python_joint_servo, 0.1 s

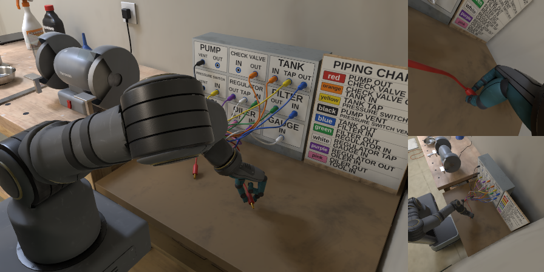R joints 86 60 69 132 56 -64 -65, 416 -187 33, 4 -3 -100, 58 -81 5, 3, tips 13 27 104, 13 47 105, 6 37 53. Torso joints 543. Base. Camera -119 -444 550, 69 51 -51, 59 -81 -1
arm.servo_j([1.500, 1.042, 1.200, 2.300, 0.982, -1.118, -1.135])
arm.gripper.move(0.003)
arm.move_thumb(0.013, 0.027, 0.104)
arm.move_index(0.013, 0.047, 0.105)
arm.move_middle(0.006, 0.037, 0.053)
torso.move(0.543)
base.move(0.000, 0.000, 0.000)

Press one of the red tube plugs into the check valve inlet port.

arm.servo_j([1.380, 1.081, 1.224, 2.303, 1.127, -1.394, -0.869])
arm.gripper.move(0.000)
arm.move_thumb(0.015, 0.048, 0.096)
arm.move_index(0.017, 0.029, 0.096)
